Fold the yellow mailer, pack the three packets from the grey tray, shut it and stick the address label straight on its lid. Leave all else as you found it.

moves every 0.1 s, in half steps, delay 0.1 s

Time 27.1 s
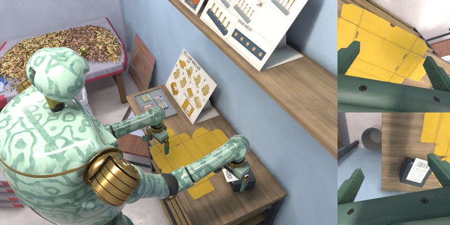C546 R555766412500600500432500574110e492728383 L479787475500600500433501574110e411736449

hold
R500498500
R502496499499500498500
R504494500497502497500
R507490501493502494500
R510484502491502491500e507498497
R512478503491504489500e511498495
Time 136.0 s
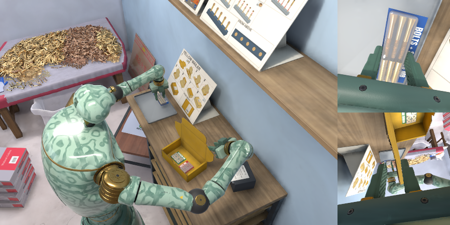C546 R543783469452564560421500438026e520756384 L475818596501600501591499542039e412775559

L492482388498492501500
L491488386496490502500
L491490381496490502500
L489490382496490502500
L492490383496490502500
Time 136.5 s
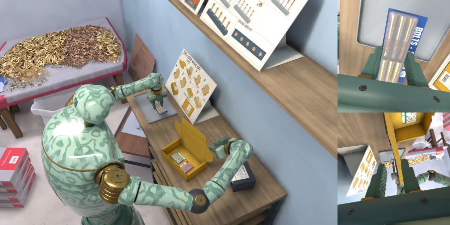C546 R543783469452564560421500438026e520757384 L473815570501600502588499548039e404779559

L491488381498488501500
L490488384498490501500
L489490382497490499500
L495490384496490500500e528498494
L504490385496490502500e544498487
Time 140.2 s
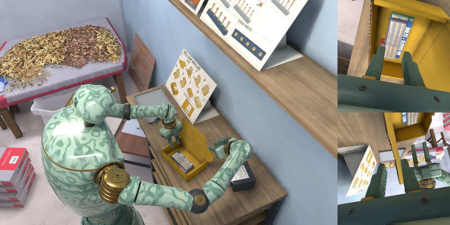C546 R543783469452564560421500438026e520756384 L498807493519595476578500562017e433787535

R464544542 L456484559469500474500
R455556553 L460482564469500474500e399538514
R455554553 L466480566469500474500e410532505
R464544542499500498500 L469478564468500477500e421524500
R474532529499500498474 L476480565470500476500
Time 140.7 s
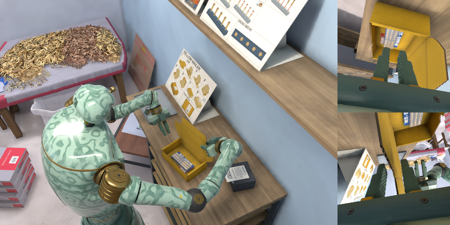C546 R533796481452564560422500438026e517765390 L487802511541576449578500562015e403798540

R487516515 L494482566477500482500
R495506504 L515488563484500488500
L538492555
L552498549e551484506
L560500546e560482502
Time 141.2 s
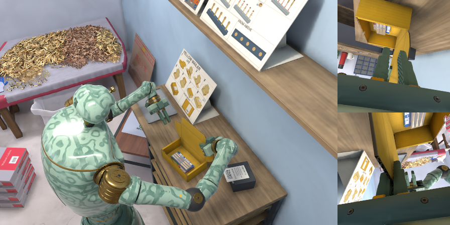C546 R532798483452565560422500438002e517766391 L492799526547564440578500562015e404796542

L560502537e561480499
L557504510
L552508484
L532506479
hold
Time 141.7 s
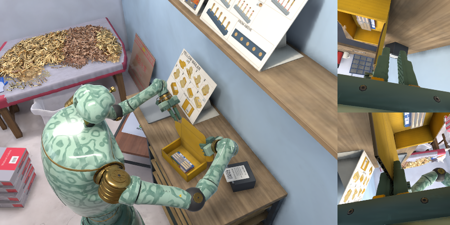C546 R532798483452565560422500438002e517766391 L505800528547564440579500562015e416793540

hold
hold
L487498490500500500515
L477498482500500500520
L478500479
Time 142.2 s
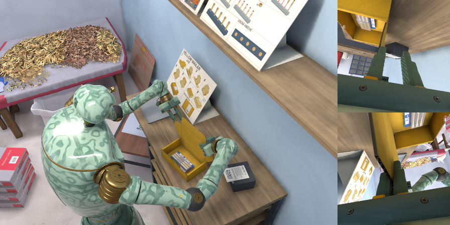C546 R532798483452565560422500437002e517766391 L503800526548565440578500562035e414795540

L484500479500500500507
L492500471
L499500463
L512500453e515512474
L521500445499502498496
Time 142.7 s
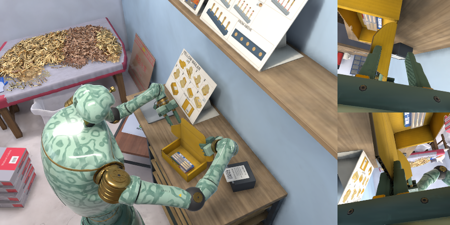C546 R532798483452565560422500437002e517766391 L502800519548565441578500562042e413797537

L530502443
L536502449500500500486
L536502458
L534502468
L522502481
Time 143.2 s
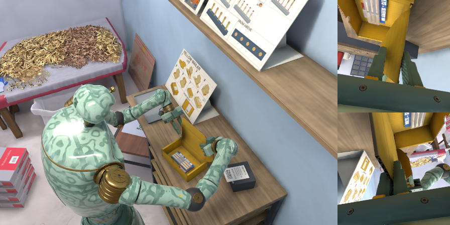C546 R532798483453565560422500438002e517766391 L510801507547565440579500562026e420798530

hold
hold
L500500500500498500474
hold
hold
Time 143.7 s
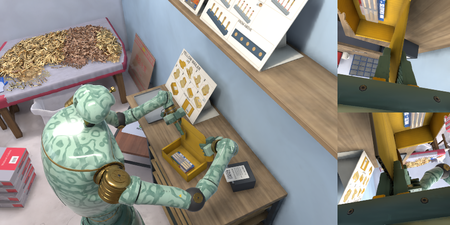C546 R531798483452565559422500437002e517766391 L512801506548565440578500562007e421798530

hold
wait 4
R505494496500502500523
R511484484500500500500
R528462464
R542444446
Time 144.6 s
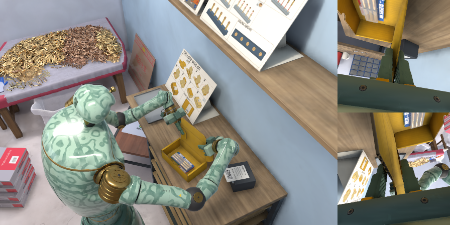C546 R533796481451565559423500436025e518764389 L512801506548565440578500562006e421798530

R554440443
R561450451500500500489
R567492474
R566538495
R539576505
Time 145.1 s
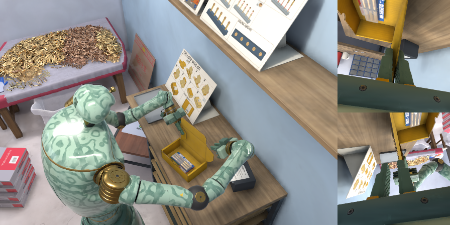C546 R547786470452564559422500437014e520756389 L511801506548565440578500562006e421798529

R511590500500500500515
R488564488
R478526481499500498512
R476502485
R474500490500500500507
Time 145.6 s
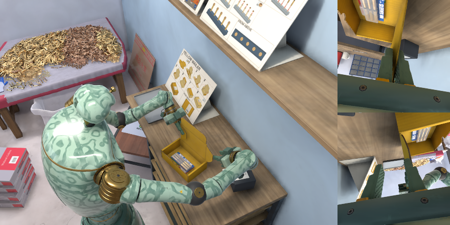C546 R550801469451564559423500437035e518762394 L512801506547565440578500562006e421798530

R469500499e496508467
R464500507e496506471
R457500521
R452500534500500500496
R453500543 L500500500
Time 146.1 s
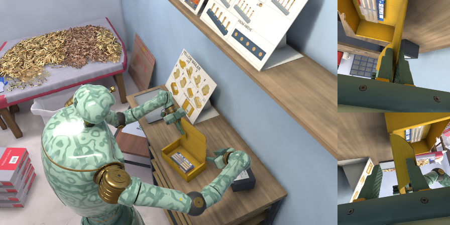C546 R541801470452565559423500437042e517765385 L511801506547565440578500562006e421798530

R459502545500500500488
R467504543
R475504542
R486502528
hold
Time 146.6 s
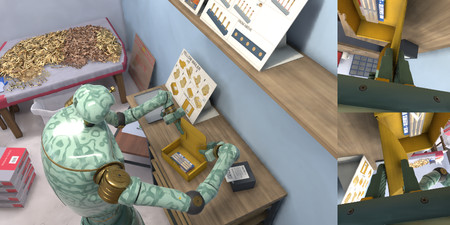C546 R532802480452565559423500436026e516767390 L511801507548565440578500562006e421798530

hold
R500500500502500499474
hold
hold
hold
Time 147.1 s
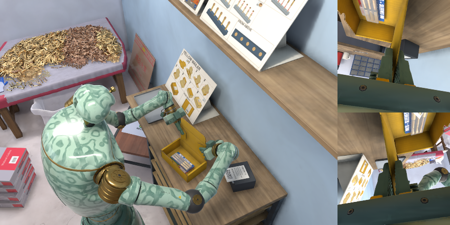C546 R532802481451565559423501436006e516767390 L511801506547565440579500561006e421797530

hold
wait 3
L492498506500496500524e492506497
L481494517498496501538e482508504
L465488544e469502525
L452480569
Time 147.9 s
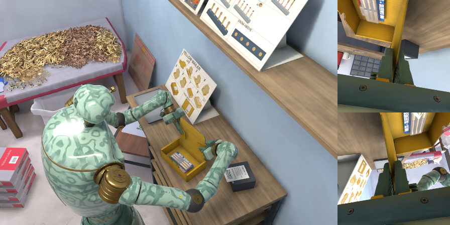C546 R531802482450564558424500435006e516767391 L510801507547564440579500562006e420798530

L452466578
R510500487497502499500 L465450559503498501500
L492446541510498507500
L512444532518500516492
L532446514525500522500
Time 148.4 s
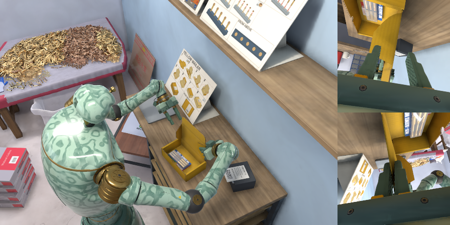C546 R532802481451564559423500437005e516768390 L502790522546568444577500563044e417788545

L547450497530500524488e587414523
L549460476531500526500e590418502
L546468460531500526490
L544474450533500525500
L543478448532500523500
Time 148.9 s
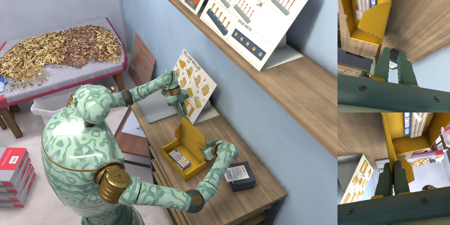C546 R532802481451564559423500437005e516768390 L513781519530588462578501563015e435771547

L542482446532500523500
L543486444532500523500
L543492444532500523500
L542496442529500522500
L542500442521500517500
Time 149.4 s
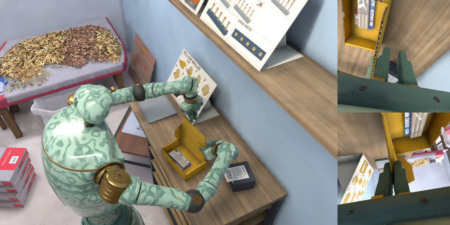C546 R532802481451564559423500436005e516768390 L525777504506600492578500563015e459746526

L536502443512500508515
L509502452
L481502462499500498506
L471506474497500499500
L473512475498500501507
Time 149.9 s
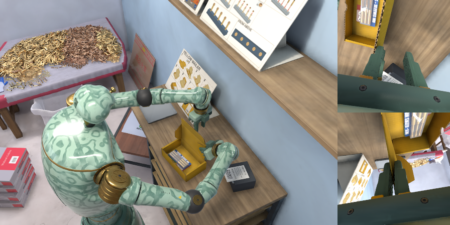C546 R532802481451564559423501436005e516768390 L529777493500600501577499563035e463742516

L475522474
L475532474496500502504
L480544480
L489548485
L496550491
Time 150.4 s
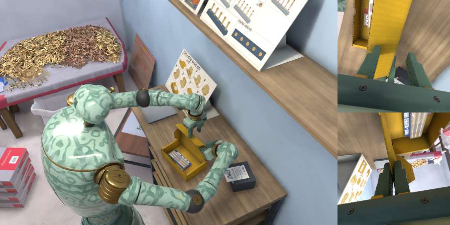C546 R532802481451565559424501435006e516768390 L523784488500600501578499563045e461750520

L500544496
L501530497
L499514498499500498497
hold
hold
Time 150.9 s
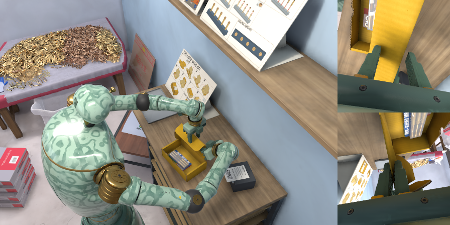C546 R532802481451565559423500436006e516768390 L523791487500600500577499563042e460753519

hold
hold
R506498493501508502524
R516496482501512502538
R534488459
R546482445500504500486 L497506497498502501494
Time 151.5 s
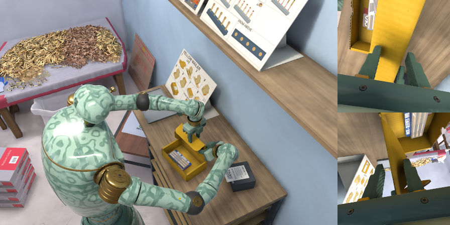C546 R534802478454564561420500440044e516767386 L523791487501600500577499563043e460753519

R537486451 L487510490498506501500
R520494465 L474516481500508500500
R509498476 L465526476
R509498476 L462532473e486536508
R509498476497504493500 L462540473501500497500
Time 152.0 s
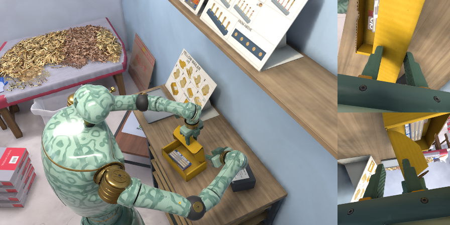C546 R541800468454564562420500440030e516765381 L518794483501600500580499561037e458758522

R509498476495510483500 L464546472504500494503
R508498474495514474500 L467550475511500484500
R508498474495516469500 L471550478518500477500
R507500475493518468500 L475548483521500473500
R507500475492518466500e488484444 L481546487521500473500
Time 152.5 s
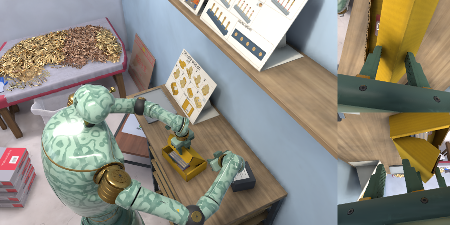C546 R544799461475574563415514449030e514764368 L509804477514598511578482559041e454768523

R505502476492518466500 L485540491517500475500
R505500476494518466500 L487536490516502477500e481538491
R501504473492518466500 L489532494512502484500
R501504473492518466500 L490528493508500488519
R499504474492518466500 L487524490503500497500
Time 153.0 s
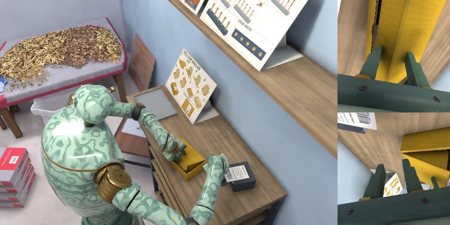C546 R545800455509581558416537461030e510761356 L506813475533591525572458555041e450775521

R498504477492516466500 L481520487496500506519
R498506475492518466500 L480522485489502514500
R498506475494518466500 L483526486483500521500
R496508476493518464500 L488526492482500523500
R496508476492518466500 L493520494484500523500
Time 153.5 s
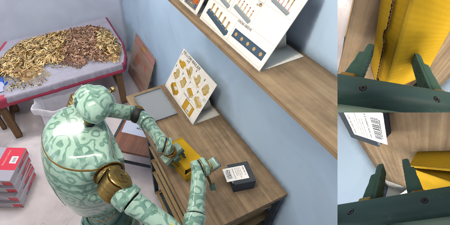C546 R545801448542576549425560471030e506763350 L502819472525595519576469557066e448778521

R496508476492518466500 L497520497489500514500
R496506476492518466500 L497518499
R496506476494518466500 L498514501
R497508477492518466500
R499506487495512478500
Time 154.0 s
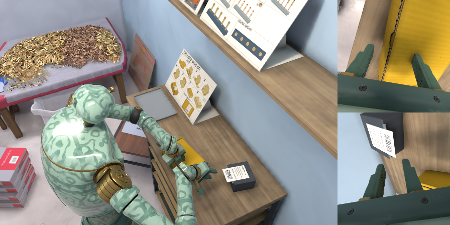C546 R543803441570562535443579477030e502770350 L502822471518597513578478559066e448779520

hold
R502500499
hold
R503504503501502497500 L498504501
R511522515503508488500 L497470503
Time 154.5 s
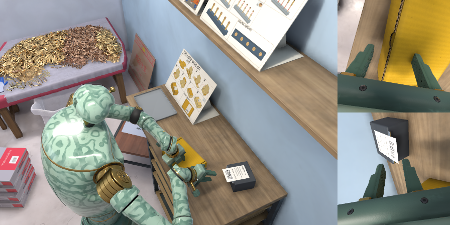C546 R543804441576557531447582479030e502772351 L502822471519597513578477559066e448779520

R517542529507514475500 L491434510
R521548537510518467500 L478426534499496503500
R525548537511518465500 L461442561499492503500
R537540529511518465500 L450464579496486502500e467476583
R549530522510516467500 L444476586496480500500e451484587
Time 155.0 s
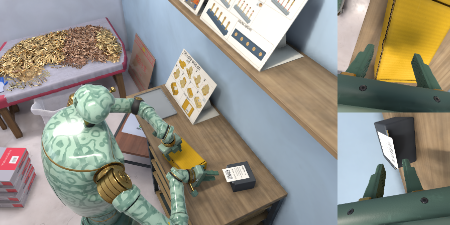C546 R550815449592532522469595492030e498787365 L495808482517598512575480563065e447770534

R557522516506510478500 L443484589496478502500e443486584
R558514512 L444484586495478502500e439482580
R547508508 L444484586495478502500e431482576
R531504506500500500470 L443484589496478500500e425480573
R514500502 L442484587496478502500e420482566
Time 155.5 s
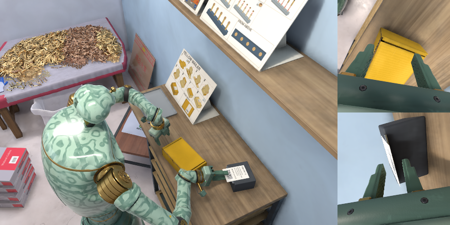C546 R563819452596522519478598496015e500788372 L480804504514598510561483577065e429766555

L442484587496478502500e415480560
L445484588496478502500e408480554
L443486589496476502500e403478547
L444486586496478502500e401476539
L447486583496480502500e405474531
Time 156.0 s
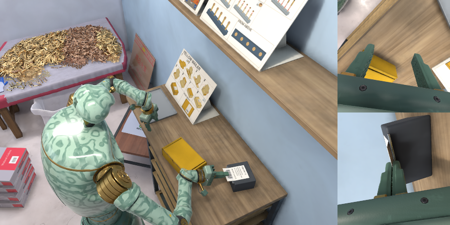C546 R563818452596521519480598496000e500788372 L465800527512599508545487589065e405761568

L468490551498486501500
L488496518500494500500
hold
hold
hold
hold
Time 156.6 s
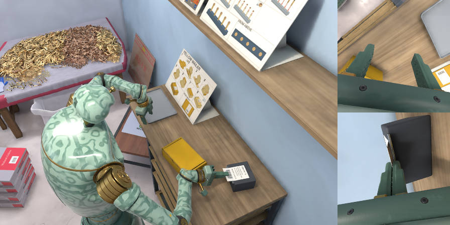C546 R563818452596521519480598496000e500788373 L461799533511599508539488591065e397759570

L501500502
L503500501
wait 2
L500500500
hold
R497504499
R495498498
R486480498
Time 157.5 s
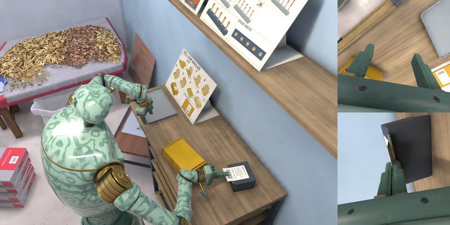C546 R563818452596521519480598496000e500788372 L461799533511599508539488591065e397759570

R476456495
R469432494
R473420499e509486485
R465426509499498503500
R446448526498494505500
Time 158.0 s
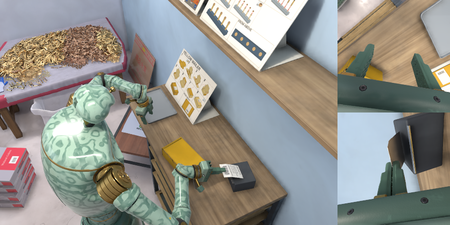C546 R558806451596522519478597496000e500786369 L461799533511599508539488591065e397759570

R428472541496490511500
R419490549492482517500
R419500549491478519500e496514526
R419504549490476522500e496512530
R420504551491476524500e494514536
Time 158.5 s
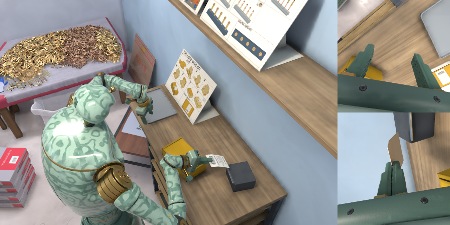C546 R538799462588536530467593486000e499790375 L461799533511599508539488591065e397759570

R420504551491476524500e491516539
R421504548490476522500e489518544
R421502548490478522500e486518548
R428502545492480521500e484516549
R444502536494484516500
